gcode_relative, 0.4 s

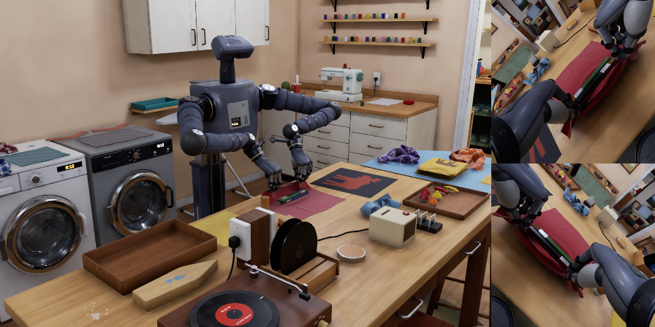R 385 -59 63, 2 5 -100, 95 31 3, 0, tips 15 41 125, 21 52 126, 5 52 125, -13 47 122, -28 49 109. L 383 103 54, 1 -5 -100, -95 30 -3, 0, tips 15 -42 125, 22 -49 125, 6 -51 125, -13 -47 121, -27 -49 109. Base. Camera 1618 -1371 734, -70 65 -30, 69 73 -2

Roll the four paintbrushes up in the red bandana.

T1 G91 G1 X14.6 Y-0.2 Z2.5 A-0.1 B2.9 C0.6 S0.0
T2 G91 G1 X11.4 Y1.0 Z1.8 A0.0 B2.8 C0.2 S0.0
